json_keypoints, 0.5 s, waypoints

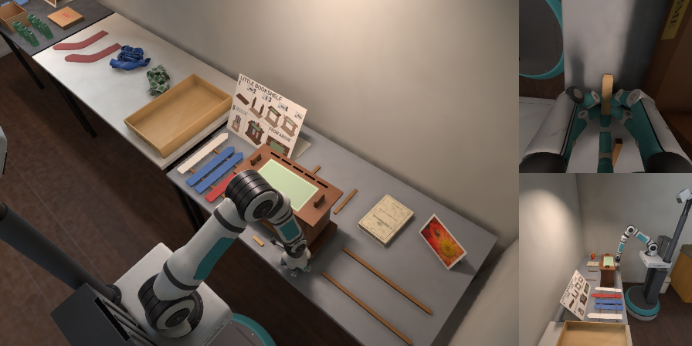R 490 -82 15, 7 0 -100, 69 -72 5, 15, tips 0 -19 145, 18 -1 145, 9 10 143, -9 11 144, -12 -5 143. Base. Camera 57 -441 1365, 40 46 -79, 67 -73 -9
{"arm": {"points": [481.8, -82.4, 134.4, 477.8, -69.6, 13.9, 502.0, -95.0, 15.5], "thumb": [0.0, -18.9, 145.2], "index": [17.9, -1.4, 144.9], "middle": [8.8, 10.0, 143.3], "ring": [-8.7, 11.4, 143.9], "little": [-11.9, -5.2, 143.0]}, "base": [0.0, 0.0, 0.000]}

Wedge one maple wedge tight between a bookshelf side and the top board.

{"arm": {"points": [481.0, -82.2, 153.3, 482.3, -75.0, 33.1, 496.1, -89.5, 34.1], "thumb": [0.0, -6.3, 138.2], "index": [-0.7, -6.1, 135.3], "middle": [0.8, 1.0, 136.3], "ring": [-1.9, 3.5, 137.9], "little": [-2.5, 2.4, 136.2]}, "base": [-0.1, 0.0, 0.000]}
